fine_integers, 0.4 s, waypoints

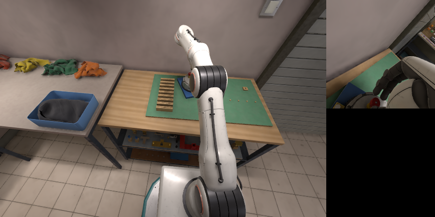R 818 -12 902, 0 -2 -100, 28 -96 2, 23, tips 21 44 177, 34 88 178, 9 89 178, -14 57 93, -30 56 84. Base. Head 5 52. Camera 18 163 1465, 61 5 -79, 9 -100 0
81842,-1193,90172,30886,4343,-32,2315,2119,4407,17685,3402,8838,17776,874,8865,17783,-1386,5670,9341,-2994,5558,8431,0,0,0,865,9059

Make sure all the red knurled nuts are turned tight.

81864,-1232,91708,29769,9207,25,2328,2110,4468,17662,3405,8846,17775,876,8922,17783,-1393,5626,9276,-2974,5564,8408,-2,-5,1,846,9061
